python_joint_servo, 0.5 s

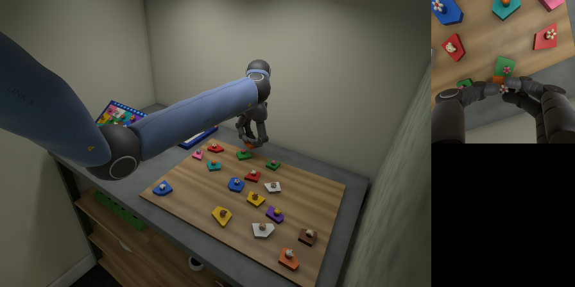R joints 28 11 37 73 -39 -105 -41, 782 -628 65, 0 -1 -100, 75 66 0, 4, tips 0 -17 158, 15 11 160, -15 9 159. Torso joints 924. Base. Camera -20 -671 563, 82 18 -54, 23 -97 2
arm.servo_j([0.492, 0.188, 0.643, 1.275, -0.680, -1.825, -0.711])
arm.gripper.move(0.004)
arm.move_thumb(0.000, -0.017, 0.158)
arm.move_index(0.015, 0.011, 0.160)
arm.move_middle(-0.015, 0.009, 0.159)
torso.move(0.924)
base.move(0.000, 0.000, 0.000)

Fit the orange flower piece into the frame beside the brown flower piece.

arm.servo_j([0.530, 0.105, 0.519, 1.252, -0.763, -1.826, -0.810])
arm.gripper.move(0.000)
arm.move_thumb(0.000, -0.015, 0.157)
arm.move_index(0.015, 0.008, 0.158)
arm.move_middle(-0.015, 0.008, 0.159)
base.move(0.000, 0.000, 0.001)
